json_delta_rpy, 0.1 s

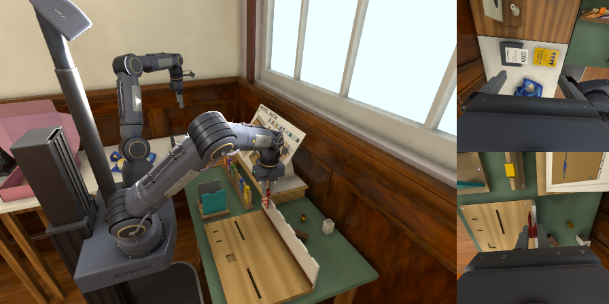R 535 -115 136, 0 0 -100, 100 1 0, 16. L 312 559 322, 0 0 -100, 0 -100 0, 110. Base. Camera 190 -758 719, 25 83 -49, 95 -31 -3

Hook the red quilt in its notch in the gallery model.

{"right": {"position": {"x": 3.2, "y": 0.2, "z": -1.8}, "rotation": {"roll": -0.1, "pitch": 0.0, "yaw": -0.5}, "grip": 0.11}}
